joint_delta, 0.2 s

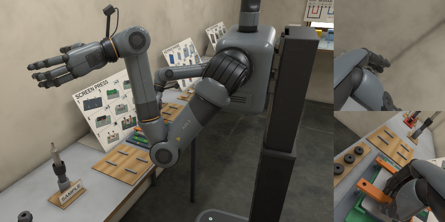R joints 16 48 -35 114 71 -65 -41, 466 -130 869, 0 0 -100, 15 99 0, 13, tips 17 32 123, 25 61 125, 6 61 124, -13 42 57. L joints 25 19 14 140 -23 -98 108, 484 432 1347, 98 6 -17, 9 -98 16, 96, tips 17 13 122, 29 -106 123, 6 -107 125, -18 -107 121. Torso joints 731. Base. Camera -34 920 1545, 34 -81 -48, -93 -37 -3

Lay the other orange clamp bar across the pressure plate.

R497498505494513503489487t502519493i499489496m500491496r500499500 B500500500
